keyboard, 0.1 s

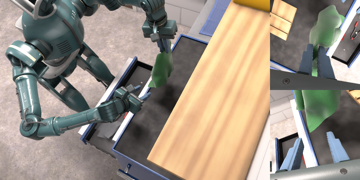R -76 927 530, 56 53 64, 76 -1 -65, 45. L 22 769 618, 16 98 -14, -92 20 33, 10. Base. Camera 1417, -10 86 50, 99 12 0

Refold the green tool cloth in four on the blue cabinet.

R> d3 w5 i1 q1 l2 L> x4
